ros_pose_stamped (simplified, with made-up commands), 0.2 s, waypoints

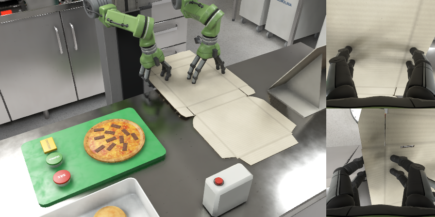R 388 -85 11, 0 22 -97, 2 97 22, 52, tips 18 -37 147, 18 30 146, -18 31 146, -18 -32 147. L 462 108 14, 1 0 -100, 1 100 0, 126, tips 19 75 146, 18 -74 147, -18 -74 147, -18 75 146. Base. Camera 1381 -633 780, -67 39 -63, 50 87 0
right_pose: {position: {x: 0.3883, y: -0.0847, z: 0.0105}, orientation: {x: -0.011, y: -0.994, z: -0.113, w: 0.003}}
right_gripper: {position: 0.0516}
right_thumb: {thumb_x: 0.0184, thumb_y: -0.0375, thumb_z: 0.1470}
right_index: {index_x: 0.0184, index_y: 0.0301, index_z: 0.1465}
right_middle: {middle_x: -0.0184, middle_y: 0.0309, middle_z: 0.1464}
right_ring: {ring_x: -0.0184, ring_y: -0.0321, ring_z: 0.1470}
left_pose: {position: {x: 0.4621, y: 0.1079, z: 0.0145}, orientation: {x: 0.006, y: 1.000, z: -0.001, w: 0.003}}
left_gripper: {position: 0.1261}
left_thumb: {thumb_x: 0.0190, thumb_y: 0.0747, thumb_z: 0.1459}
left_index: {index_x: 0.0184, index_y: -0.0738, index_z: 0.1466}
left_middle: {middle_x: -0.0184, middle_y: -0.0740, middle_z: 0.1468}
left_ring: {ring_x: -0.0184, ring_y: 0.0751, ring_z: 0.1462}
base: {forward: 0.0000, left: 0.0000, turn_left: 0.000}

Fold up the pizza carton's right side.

right_pose: {position: {x: 0.3890, y: -0.0721, z: 0.0246}, orientation: {x: -0.011, y: -1.000, z: 0.014, w: -0.001}}
right_gripper: {position: 0.0095}
right_thumb: {thumb_x: 0.0184, thumb_y: -0.0175, thumb_z: 0.1420}
right_index: {index_x: 0.0184, index_y: 0.0083, index_z: 0.1409}
right_middle: {middle_x: -0.0184, middle_y: 0.0074, middle_z: 0.1408}
right_ring: {ring_x: -0.0184, ring_y: -0.0075, ring_z: 0.1412}
left_pose: {position: {x: 0.4581, y: 0.1088, z: 0.0070}, orientation: {x: 0.001, y: 1.000, z: 0.002, w: 0.000}}
left_thumb: {thumb_x: 0.0200, thumb_y: 0.0725, thumb_z: 0.1476}
left_index: {index_x: 0.0184, index_y: -0.0716, index_z: 0.1475}
left_middle: {middle_x: -0.0184, middle_y: -0.0707, middle_z: 0.1482}
left_ring: {ring_x: -0.0184, ring_y: 0.0700, ring_z: 0.1480}
base: {forward: 0.0000, left: 0.0004, turn_left: 0.001}
